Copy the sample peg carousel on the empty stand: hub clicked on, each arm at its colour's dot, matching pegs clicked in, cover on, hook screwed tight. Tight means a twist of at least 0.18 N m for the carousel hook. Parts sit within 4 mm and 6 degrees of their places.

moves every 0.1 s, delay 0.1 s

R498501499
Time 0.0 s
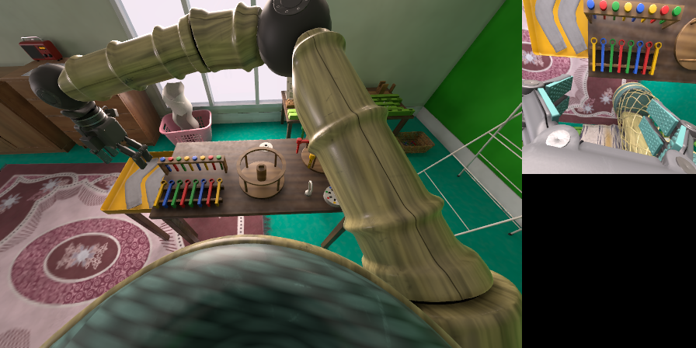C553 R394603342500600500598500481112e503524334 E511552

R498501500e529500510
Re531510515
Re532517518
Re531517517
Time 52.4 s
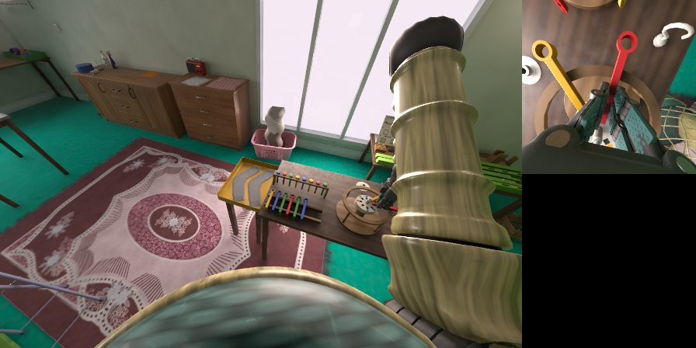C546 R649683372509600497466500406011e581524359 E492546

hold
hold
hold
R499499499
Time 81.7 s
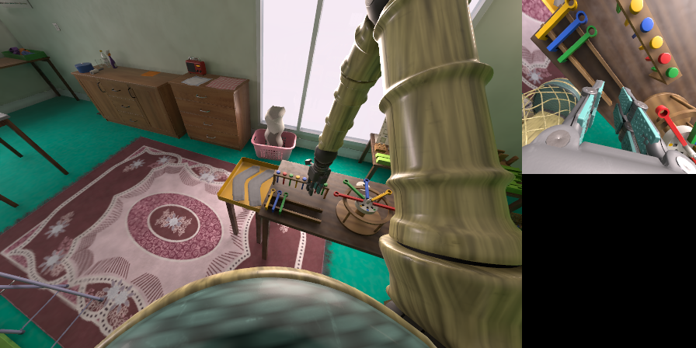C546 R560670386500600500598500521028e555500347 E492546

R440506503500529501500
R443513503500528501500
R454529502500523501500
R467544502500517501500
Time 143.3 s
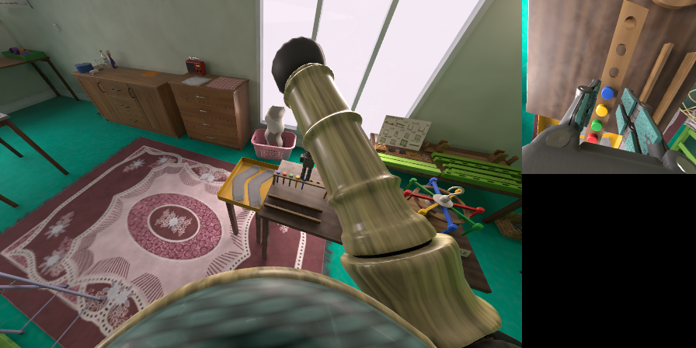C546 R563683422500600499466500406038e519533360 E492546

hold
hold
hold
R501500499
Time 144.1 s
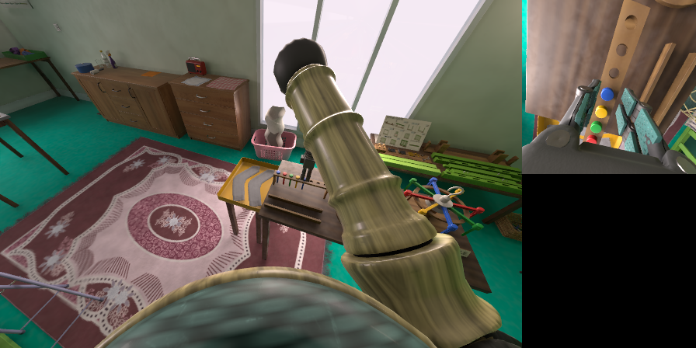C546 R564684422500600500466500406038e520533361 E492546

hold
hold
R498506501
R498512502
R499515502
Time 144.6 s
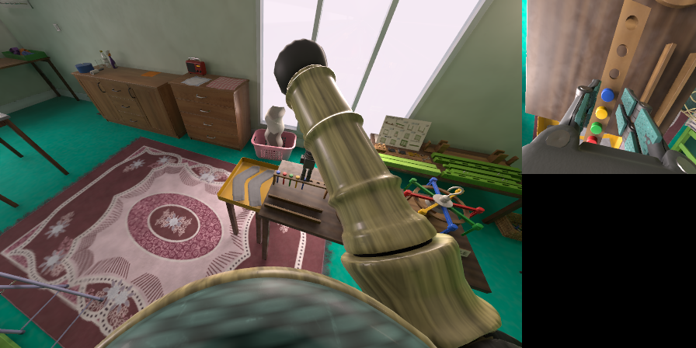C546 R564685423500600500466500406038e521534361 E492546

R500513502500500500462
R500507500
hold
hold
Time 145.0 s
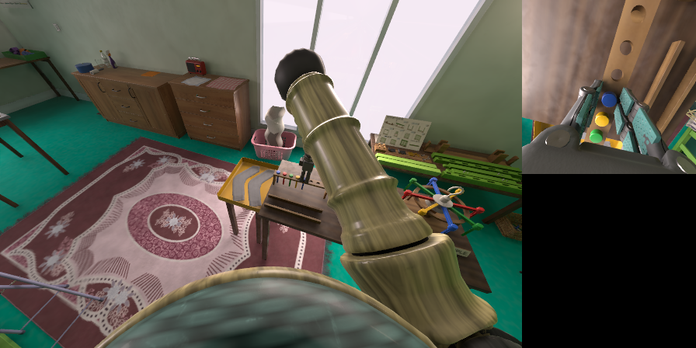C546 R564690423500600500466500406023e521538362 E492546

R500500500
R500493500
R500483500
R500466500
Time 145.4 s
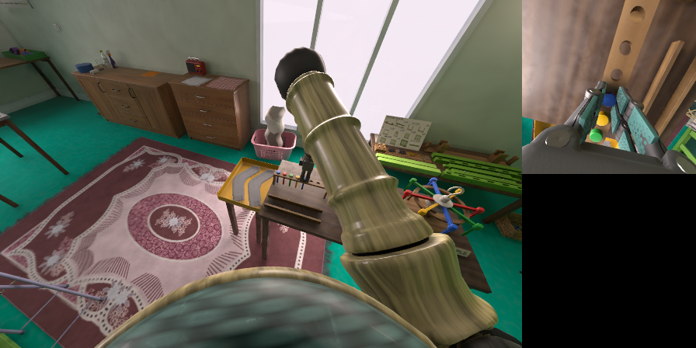C546 R564688423500600500466500406020e521536362 E492546

R499451500
R500443499e486462479
R502442499500502500500
R514446498500507500500
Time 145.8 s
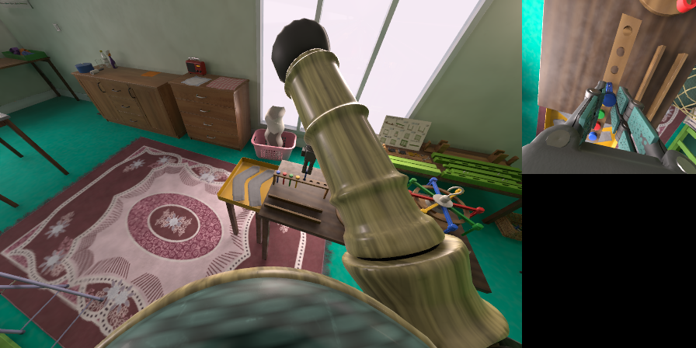C546 R564669423500600501466500406020e518523356 E492546

R527453497499514500500
R542469495499523501500
R553486494499529500500
R559497493500532500500e519507510
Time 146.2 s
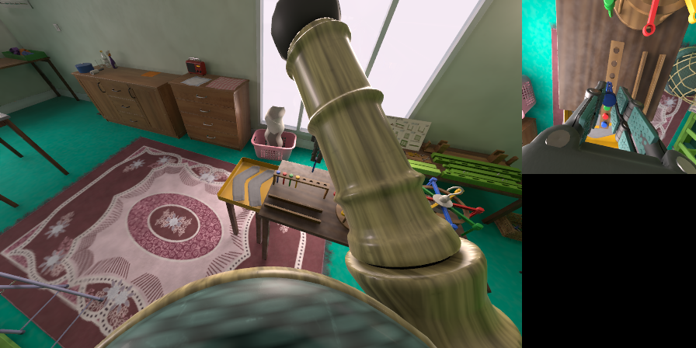C546 R575649422500600500447500415020e519513350 E492546

R560501493500533500500e521510511
R559501493500533500500e524511512
R559500492500532500500e525512512
R560501493500532499500
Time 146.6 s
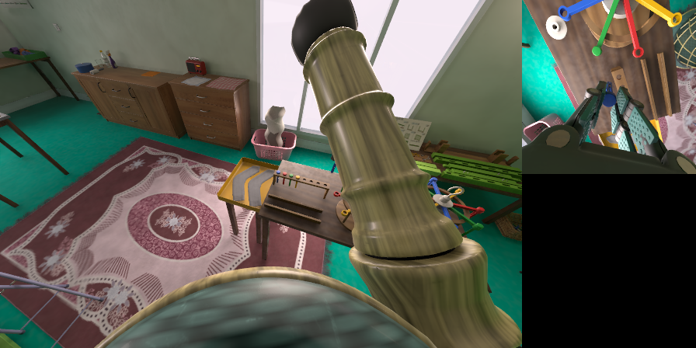C546 R601648419499600500413499450020e529517355 E492546

R560502492500532499500
R560501492500532500500
R559501492501532500500
R554506493501530499500e529520510
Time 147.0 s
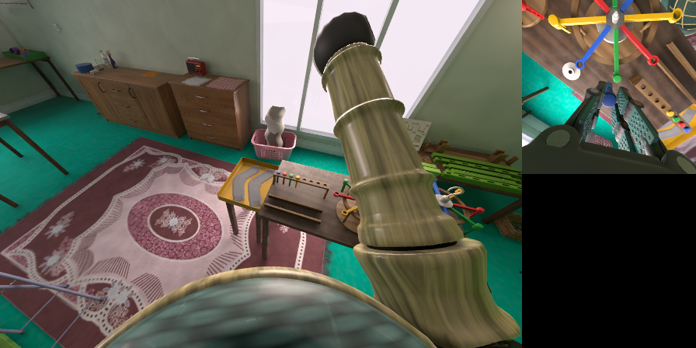C546 R624648416499600499400499491020e543524361 E492546

R546511494500526499500e525522509
R527516497500515499500e517518507
R510517499501505499500e508510504
R500513499
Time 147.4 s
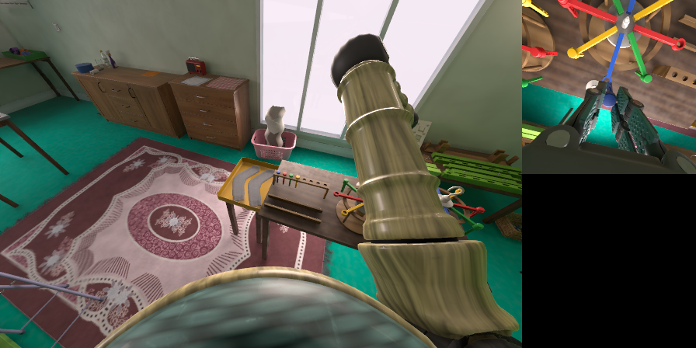C546 R646652413499600500406500534020e555533365 E492546

R498506499500500500500
hold
R499502500
R499502501
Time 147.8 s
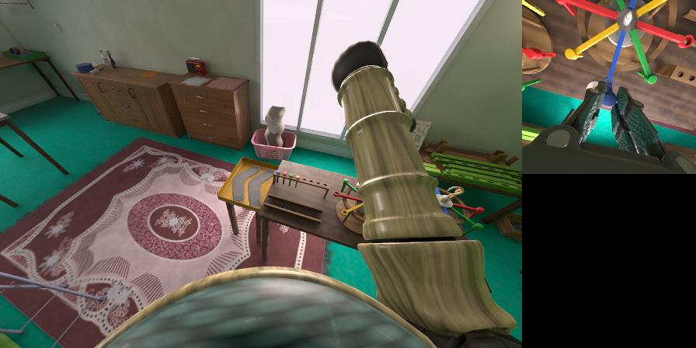C546 R647656413500600500406500535020e556535366 E492546

hold
hold
hold
R500502499
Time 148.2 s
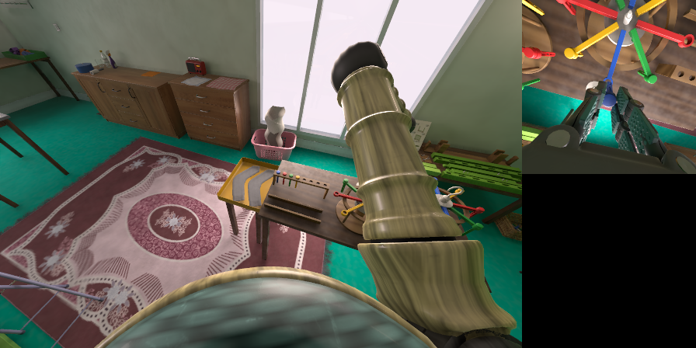C546 R647656413500600500406500534020e556535366 E492546

R501504500
R501506500
R500508500
R499512499
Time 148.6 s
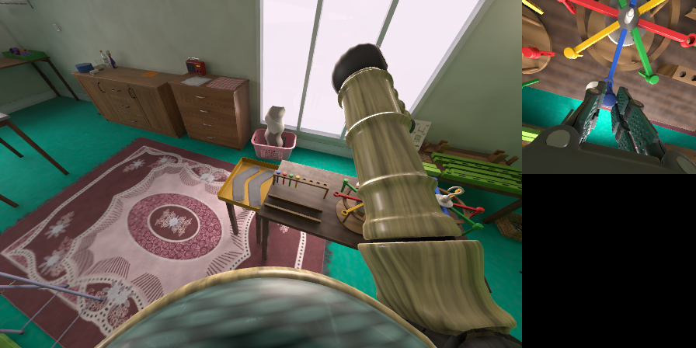C546 R647658413500600500406500534020e556536366 E492546

R499517499
R500524500
R500529500
R500530500e502516504
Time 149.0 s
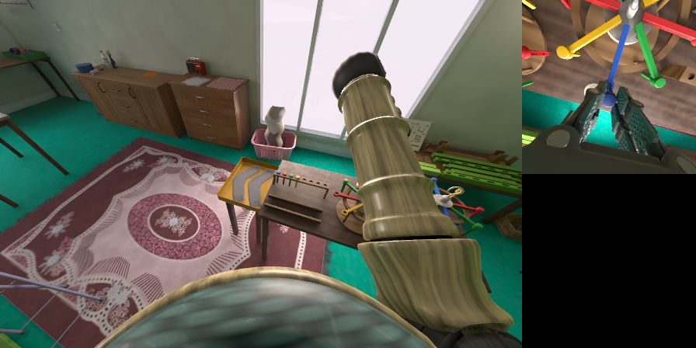C546 R647666413500600500406500534020e558540368 E492546

R499526500e501516504
R499521499
R499515498
R499512498
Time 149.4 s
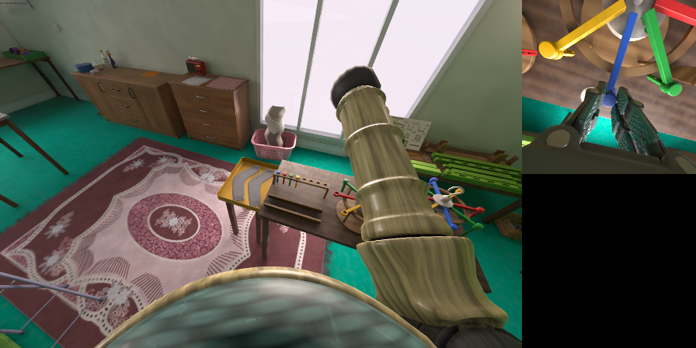C546 R647676413500600500406500534020e560548369 E492546

R499510498
R498509497
R498512495
R499516494
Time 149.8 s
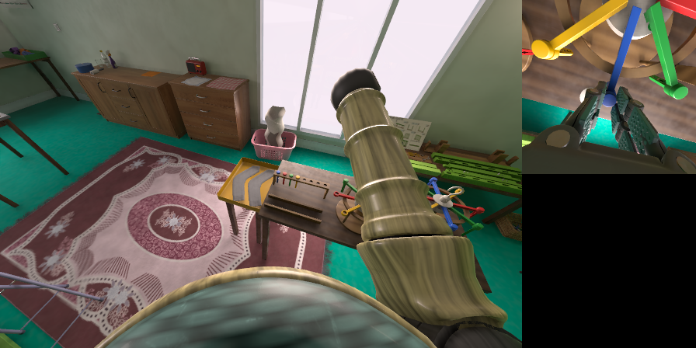C546 R647679413500600501406500534020e561549370 E492546

R499519494499501501500
R499520494
R499514495
R499508495
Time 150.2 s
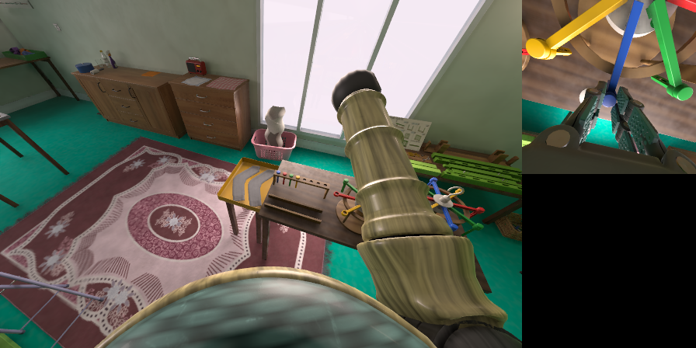C546 R647681413501600502406500535020e562550370 E492546

R499502497
R500497497
R500493498
hold
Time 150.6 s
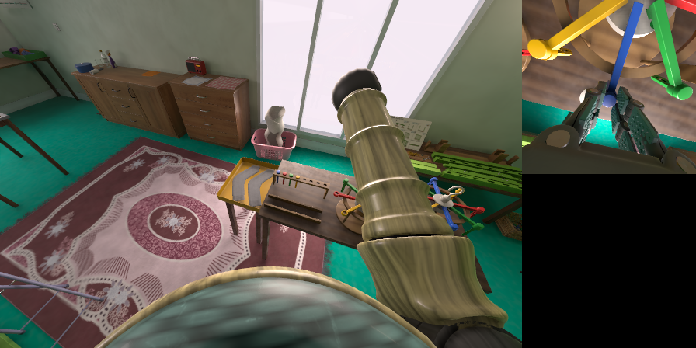C546 R647680413500600501406500535020e561549369 E492546

R498497500
R498500500
hold
hold
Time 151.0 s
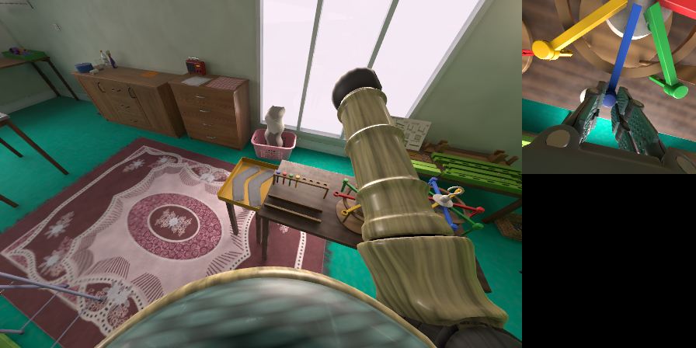C546 R647679413500600500406500535020e561549369 E492546

hold
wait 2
R499500499
hold
hold
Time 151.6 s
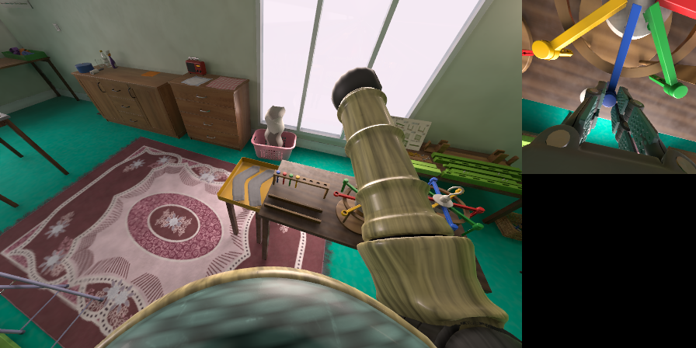C546 R647678413500600501406500535020e561548369 E492546

R499504500
R499507500499500500514
hold
R500502499
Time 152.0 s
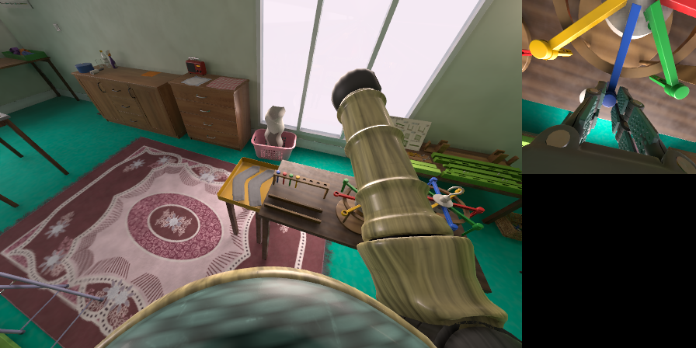C546 R647680413500600500406500535025e561550370 E492546

hold
R499498500
R499491500e495493499
R497484500500499500500e492486497
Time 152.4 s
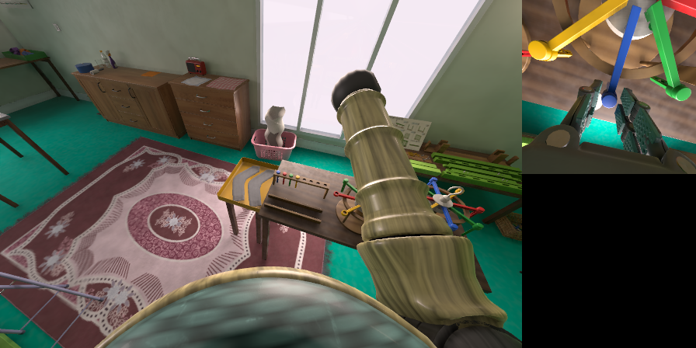C546 R647680413500600500406500535034e561550370 E492546

R487477501500494500500e486478495
R474474503500487500504e477475494
R457483506500479500500
R445495507500473499500
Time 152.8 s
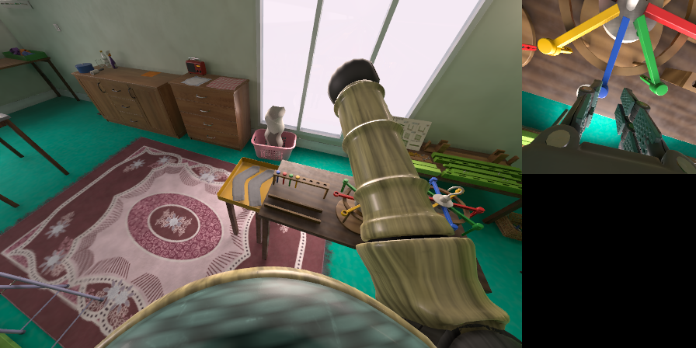C546 R641671414500600500403500525036e555542368 E492546

R439500508500471499500
R439501509500471500500e464484492
R439501509499470500500
R438501508499470500500
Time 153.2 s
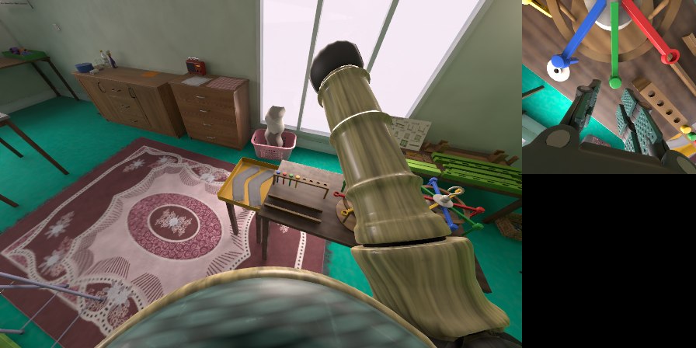C546 R617669418500600501401501483038e540534365 E492546

R438500509500471500500
R439500508500471500500
R439500509500471500500e470490489
R439501509499471501500e470492489
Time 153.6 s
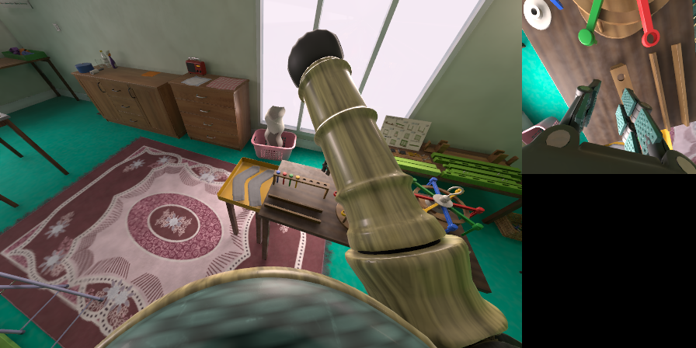C546 R590670421501600501419501442038e527529361 E492546

R438502509499470500500e472493489
R441505509500471500500e475495490
R453519506500477501500
R466533504500484501500
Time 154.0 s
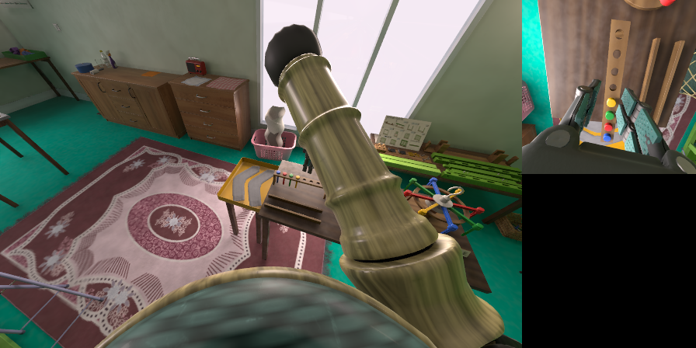C546 R563670425501600500452501412038e514527356 E492546

R483534503500492500500
R495525501
R499514499
R500506499
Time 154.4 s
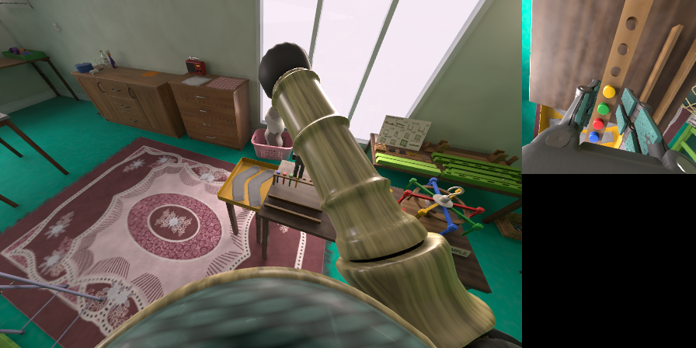C546 R554683426501600500466500406038e512535358 E492546

hold
hold
R501501500
hold
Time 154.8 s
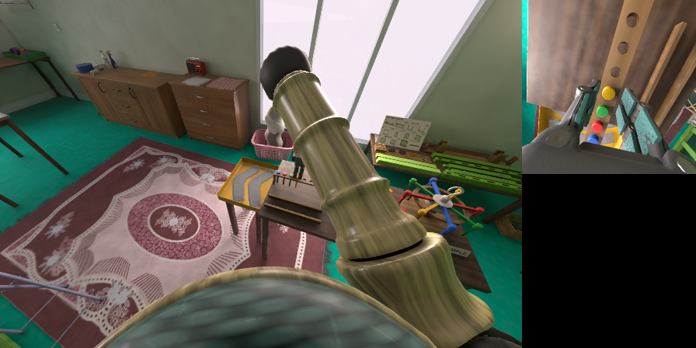C546 R554684427500600500466500406038e513536359 E492546

hold
hold
R500502500
hold
hold
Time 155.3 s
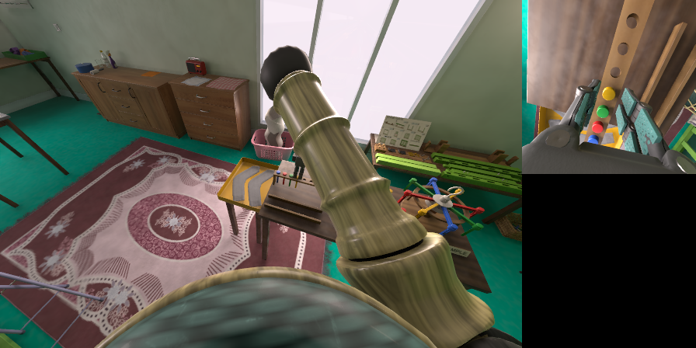C546 R554684427500600500465500406038e513536359 E492546

hold
R500506500
R499512501500499501500
R499515501
R500513500500500500462
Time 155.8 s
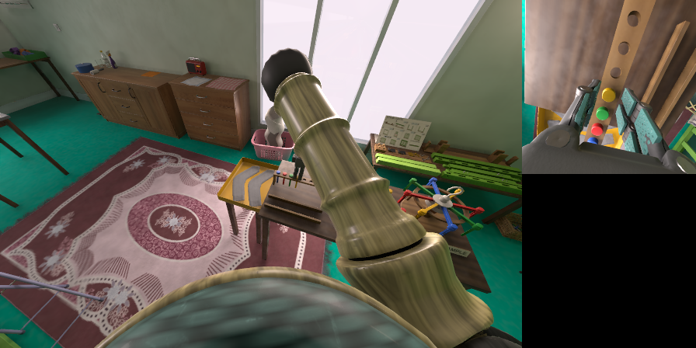C546 R554687427500600500466500406038e514538360 E492546

R500508499
hold
hold
R500501500
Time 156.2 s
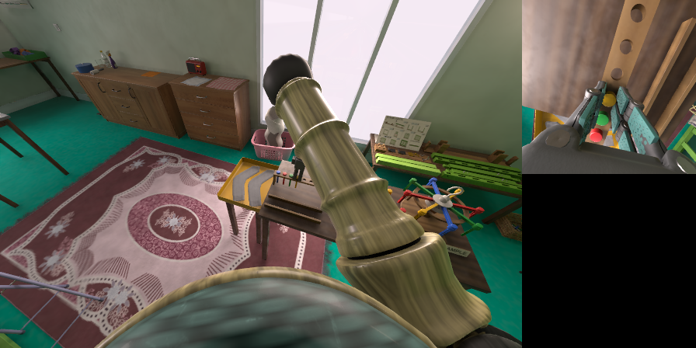C546 R554690427500600500466500406020e515540361 E492546

R500494500
R500484500
R500467500e491476488
R500454499
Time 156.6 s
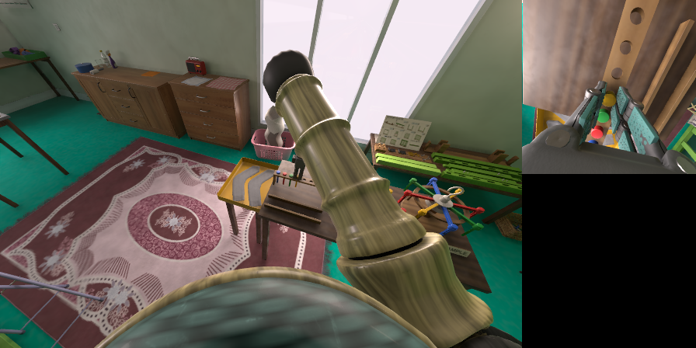C546 R554686427500600500466500406020e514537360 E492546

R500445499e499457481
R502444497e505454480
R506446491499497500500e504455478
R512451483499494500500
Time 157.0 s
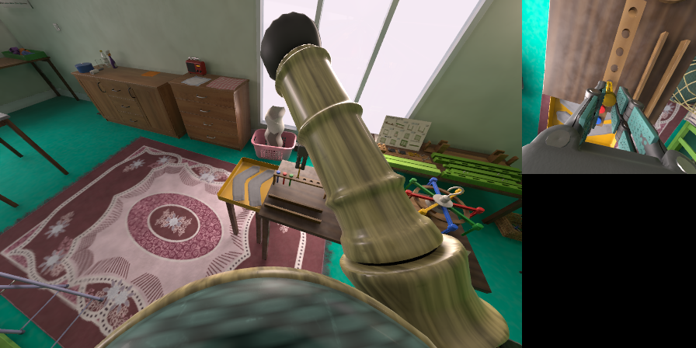C546 R555664426500600501466501406020e514521353 E492546

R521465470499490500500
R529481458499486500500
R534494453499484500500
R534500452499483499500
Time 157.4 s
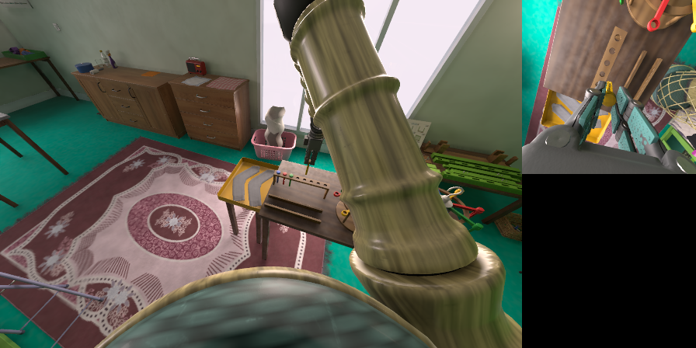C546 R563648414500600501480501402020e521503344 E492546

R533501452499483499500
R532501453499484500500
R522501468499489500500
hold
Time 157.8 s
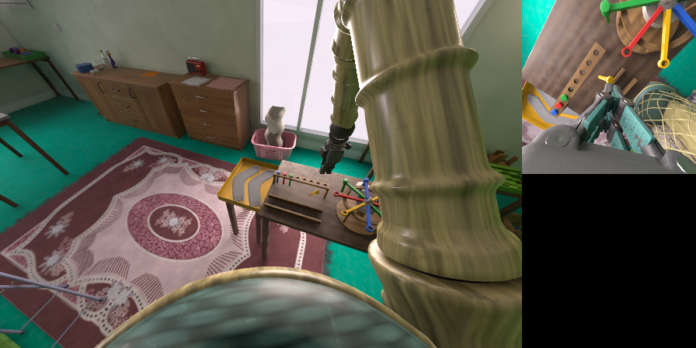C546 R578648394500600501505501400000e539491339 E492546

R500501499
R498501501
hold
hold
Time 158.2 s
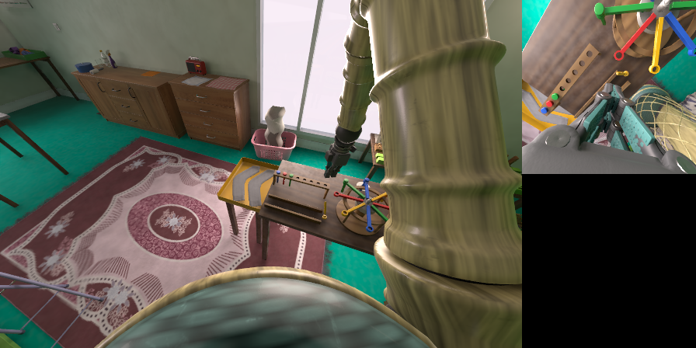C546 R580648390500600500509500400000e542490338 E492546

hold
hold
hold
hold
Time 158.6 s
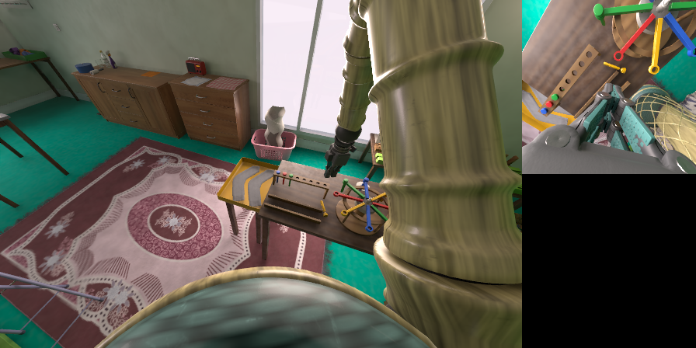C546 R580648390500600500509500400000e541490338 E492546

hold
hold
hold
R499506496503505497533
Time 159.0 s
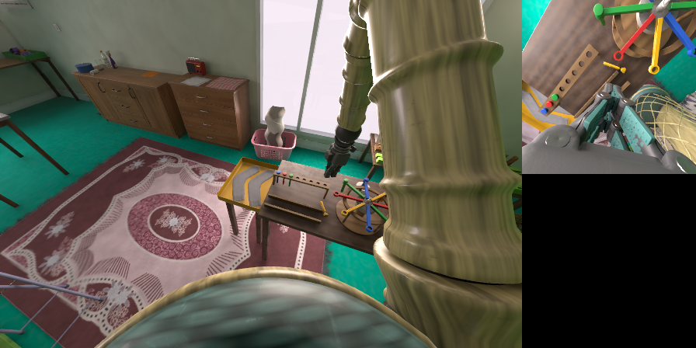C546 R580648391500600500509500400000e541490338 E492546

R500514493506511495500
R499524488512519491500
R500531484517526489500
R501532482518527489500
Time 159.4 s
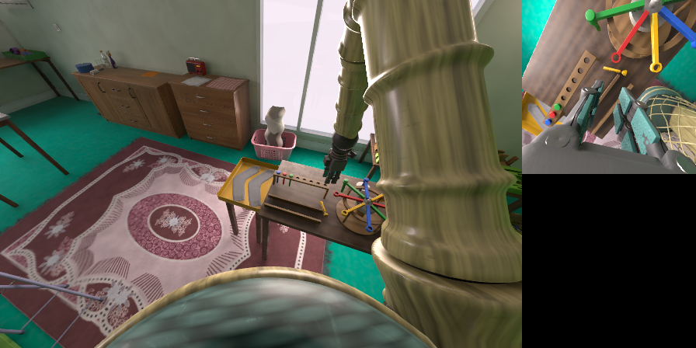C546 R580654388508599509493509401033e539491339 E492546

R502530482518525491500e549507510
R502528483518523493500e565514512
R501526485519521495500e568522514
R500525486519519496500e556531517
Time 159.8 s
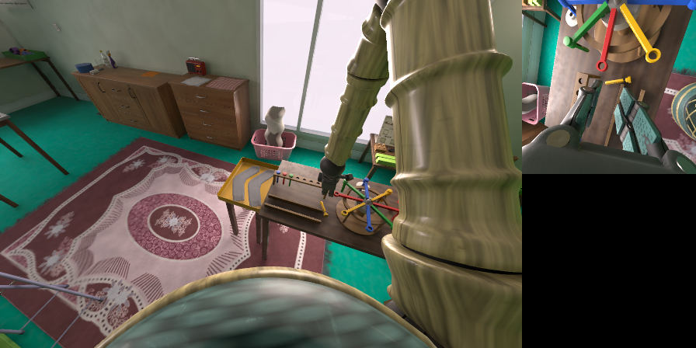C546 R580665381527593525464534413033e558496344 E492546

R499524487520517499500e550537518
R499525486522515504500
R500526485523513508500
R501525485523510513500
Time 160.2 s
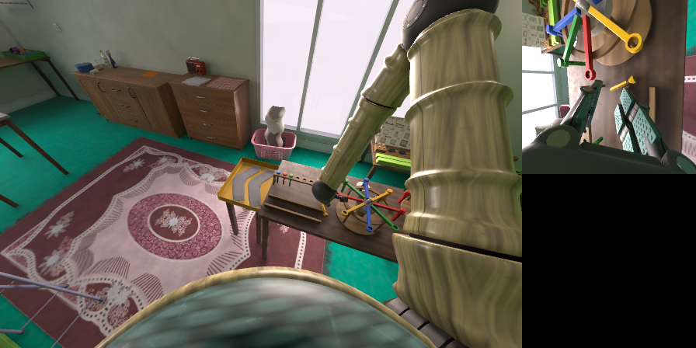C546 R581677374540581543442559444033e582513352 E492546

R500523486523507517500
R499522486522505520500
R499520486521502522500e569555482
R500519486521499524500e566555475
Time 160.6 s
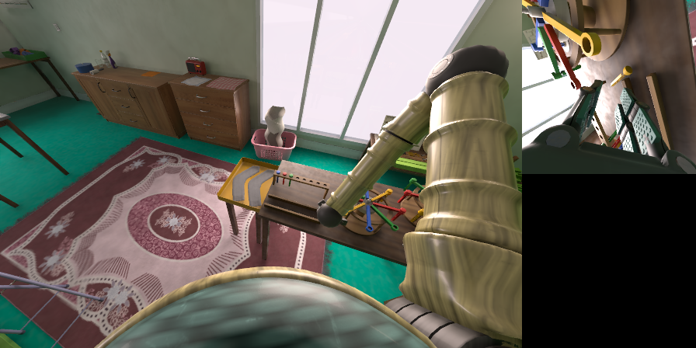C546 R580686369529571564422557472033e611538353 E492546

R499519486520498525500
R500520486520497526500
R500520486521496528500
R503520487519495527500e542551465
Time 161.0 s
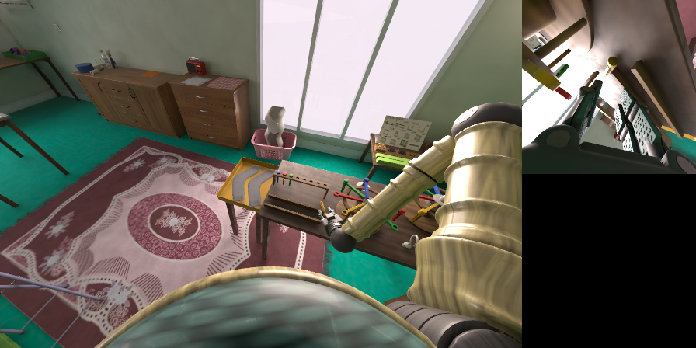C546 R580694363506556583406531486033e637562342 E492546

R511519491516495523500
R517516497512496517500
R521512502506497509500e514505485
R520510507
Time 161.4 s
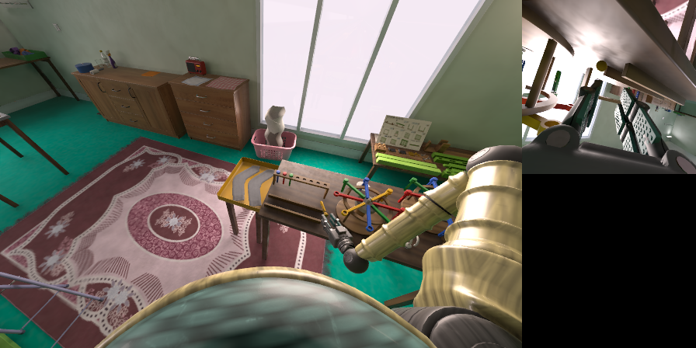C546 R584700360487533594401501486033e651580329 E492546

R513510514
R507512515
R502512514
R499509511
